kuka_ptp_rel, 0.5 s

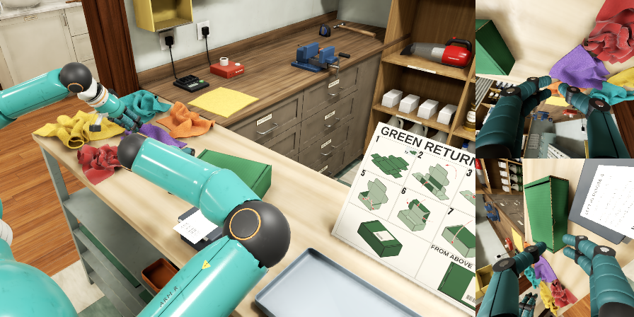R joints 151 48 -81 111 77 -77 -100, 530 66 1018, 67 25 -70, -66 -25 -71, 25, tips 0 -22 145, 12 20 146, -12 21 147. L joints 140 100 -75 110 89 -89 -33, 555 363 1030, 55 10 -83, -27 96 -6, 10, tips 0 14 146, 12 -13 146, -12 -12 147. Torso joints 299. Base. Camera 89 -545 1555, 59 59 -55, 70 -71 -2

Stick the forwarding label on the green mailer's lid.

R: PTP_REL {A1 -0.18, A2 0.19, A3 -0.03, A4 -0.04, A5 -0.04, A6 0.17, A7 -0.19}
R: GRIP(24.7)
L: PTP_REL {A1 -0.05, A2 -0.37, A3 -0.06, A4 -0.19, A5 -0.12, A6 -0.03, A7 0.13}
L: GRIP(10.4)
SET_base({forward -86.5, left 65.9, turn_left -14.42})
